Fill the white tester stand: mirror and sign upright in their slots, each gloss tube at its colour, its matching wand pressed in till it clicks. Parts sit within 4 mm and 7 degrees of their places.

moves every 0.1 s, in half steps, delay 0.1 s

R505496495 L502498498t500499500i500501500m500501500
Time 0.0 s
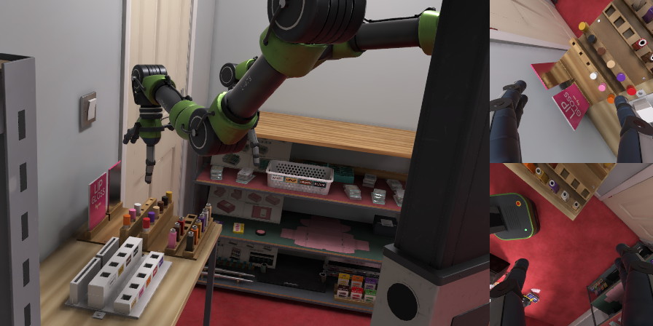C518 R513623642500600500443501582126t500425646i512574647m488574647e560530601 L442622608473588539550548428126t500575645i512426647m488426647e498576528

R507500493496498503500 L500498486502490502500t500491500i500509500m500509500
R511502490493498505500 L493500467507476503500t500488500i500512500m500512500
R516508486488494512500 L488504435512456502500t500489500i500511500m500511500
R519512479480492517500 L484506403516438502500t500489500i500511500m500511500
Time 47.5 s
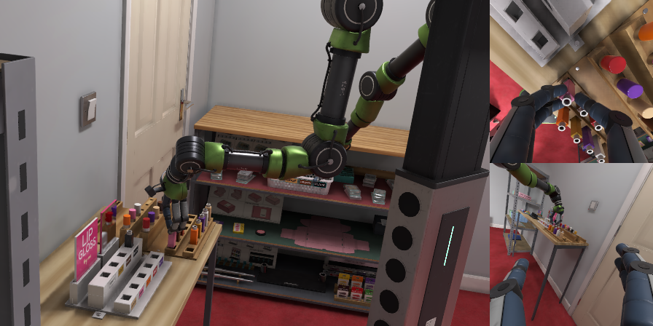C518 R571650712423499436443457570126t500425646i512574647m488574647e626573716 L470659585500600500443500582011t500513644i512485646m488484646e565601587

L482462416
L475472397
L473482385498500498500
L472486381
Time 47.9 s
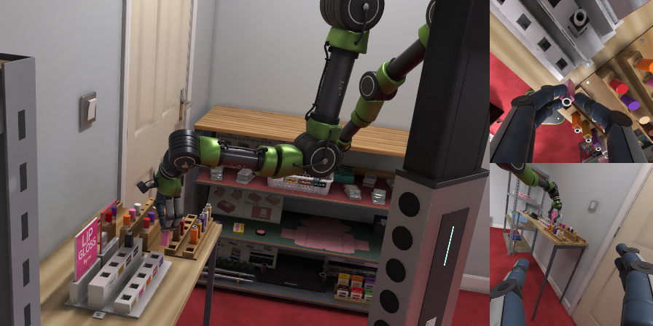C518 R571650712423498436443457570126t500425646i512574647m488574647e626573716 L466653570500600500443500582011t500513644i512485646m488485646e559601585

L474488380
L474486380498500498500
L477486382
L475488382
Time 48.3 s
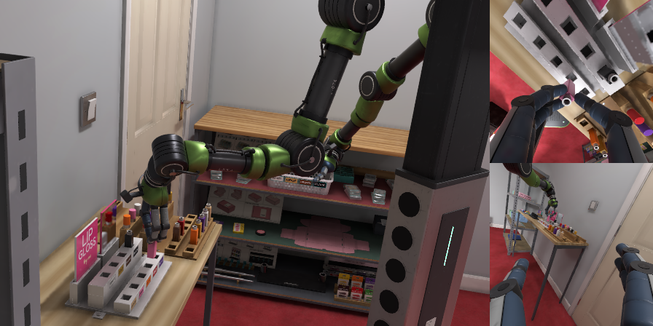C518 R571650712423499436443457570126t500425646i512574647m488574647e626573716 L461651548501600499443501582011t500513644i512485646m488485646e548598577

L478496390
L480506402498500500500
L486522433
L493532463
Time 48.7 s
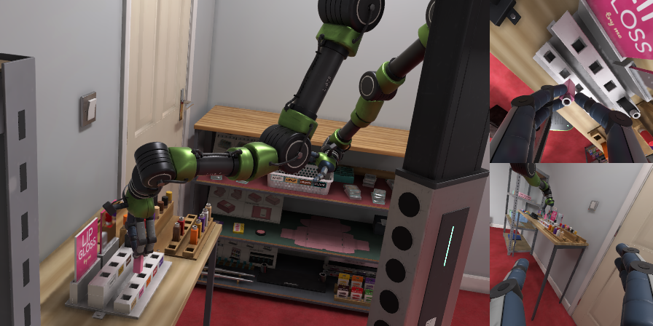C518 R571650712423499436443457570126t500425646i512574647m488574647e626573716 L457651529501600499443502582011t500513644i512485646m488484646e538593566

L500526486498500500500
L504514497t500487495i500513495m500513495
hold
hold
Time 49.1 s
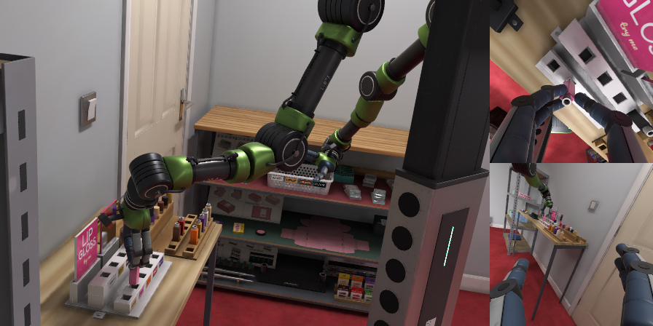C518 R571650712423499436443457570126t500425646i512574647m488574647e626573716 L456656526501600498443502582011t500513644i512485646m488485646e535592563

hold
hold
L500500500502500498500
L500502500501500496500
L500506500501500496500
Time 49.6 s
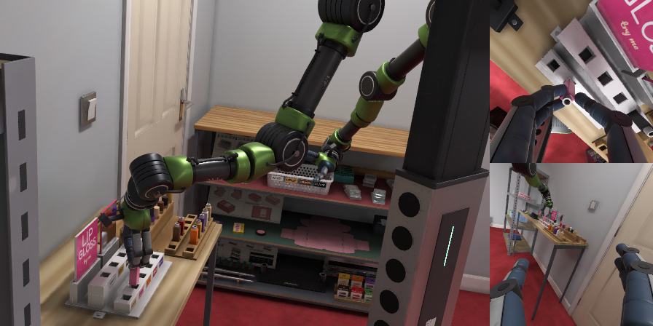C518 R571650712423499436443457570126t500425646i512574647m488574647e626573716 L456656526502600498443502582011t500513644i512486646m488485646e535592563

L502508500
L502510500
L504512499
L504512499
